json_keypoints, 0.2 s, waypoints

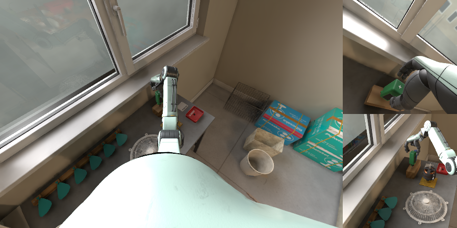R 766 -8 230, 0 -1 -100, 89 47 -1, 68, tips 19 13 148, 31 100 150, 8 100 150, -13 48 80. Base. Head -8 56. Camera 101 -11 934, 56 -7 -83, -13 -99 0
{"arm": {"points": [766.2, -6.0, 350.0, 727.4, -28.0, 230.2, 805.3, 12.9, 229.8], "thumb": [19.1, 12.5, 148.3], "index": [30.6, 99.7, 150.1], "middle": [8.4, 99.5, 149.8], "ring": [-13.5, 48.5, 79.6]}, "base": [0.0, 0.0, 0.000], "head": [-0.132, 0.976]}

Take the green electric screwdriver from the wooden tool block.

{"arm": {"points": [767.2, -10.2, 280.1, 728.3, -30.8, 160.1, 805.9, 10.5, 160.0], "thumb": [19.2, 13.0, 148.4], "index": [30.5, 99.8, 150.2], "middle": [8.4, 99.7, 149.8], "ring": [-13.5, 48.6, 79.6]}, "base": [-0.1, 0.0, -0.001], "head": [-0.134, 0.977]}
